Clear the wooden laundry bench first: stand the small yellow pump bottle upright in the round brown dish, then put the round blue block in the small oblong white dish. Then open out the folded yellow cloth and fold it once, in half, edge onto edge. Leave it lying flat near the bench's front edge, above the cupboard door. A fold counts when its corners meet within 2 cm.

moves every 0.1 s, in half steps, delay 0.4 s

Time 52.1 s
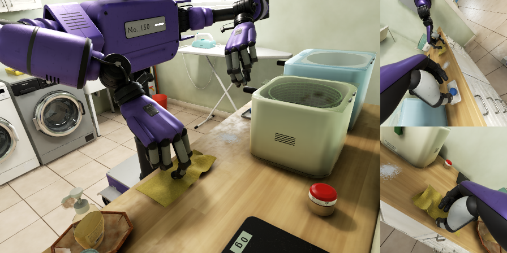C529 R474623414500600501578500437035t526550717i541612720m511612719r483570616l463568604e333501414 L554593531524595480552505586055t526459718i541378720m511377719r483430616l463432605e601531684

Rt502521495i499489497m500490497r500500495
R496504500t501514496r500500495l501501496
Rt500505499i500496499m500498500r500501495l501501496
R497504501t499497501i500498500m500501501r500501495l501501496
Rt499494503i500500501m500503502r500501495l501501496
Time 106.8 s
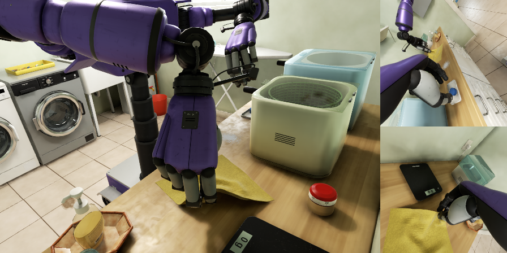C529 R500610367501598517484517403000t526574717i541594718m510592719r482575598l461573589e384501410 L554593531524595480552505586055t526459718i541378720m511377719r483430616l463432605e601532684

R501526472503482497500e528526496
R502526475503482497500e535520499
R501526477502484496500e535520499
R499522480500486496500e532528496
R498512488e528526496 L497498501
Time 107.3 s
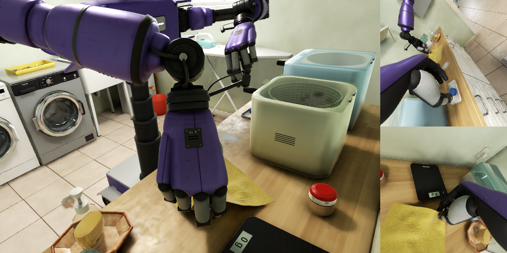C529 R500614360497597522507522403000t526574717i541594718m510592719r482575598l461573589e381501410 L554593531524595480552505586055t526459718i541378720m511377719r483430616l463432605e601532684

R498504499
R498498504496502498500
hold
hold
R498500499
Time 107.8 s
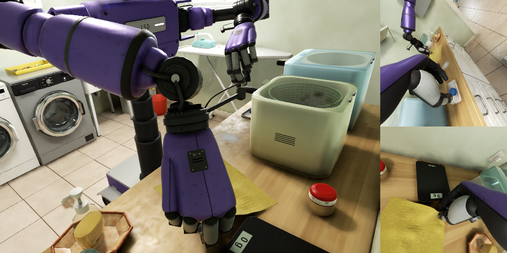C529 R501620355495597525519526405000t526574717i541594718m510592719r482575598l461573589e382504409 L554593531524595480552505586055t526459718i541378720m511377719r483430616l463432605e601532684

R500498496t503524490i498492496m500491494r500499503l501499502
R500498494t502500497i499506499m501506498r500497507l501498506
R499500493t501481500i500516501m501518500r500496514l502496512
R499500493t500476501i500517501m500519501r500498508l501498507
R499498493t499478502i501513502m500516502
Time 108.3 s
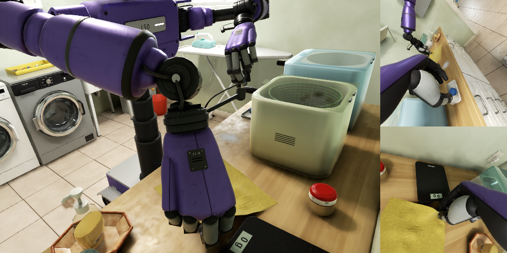C529 R501620354495597524518525405000t526574717i541594718m510592719r482575598l461573589e382504409 L554593531524595480552505586055t526459718i541378720m511377719r483430616l463432605e601532684

R500498494t499492501i500505501m500505501r500500504l500500503
R500498494i500500501r500500504
R499498493t500501500i500499500m500498500
R499496491m500499500r500499503l501499502
R500494489r500499502
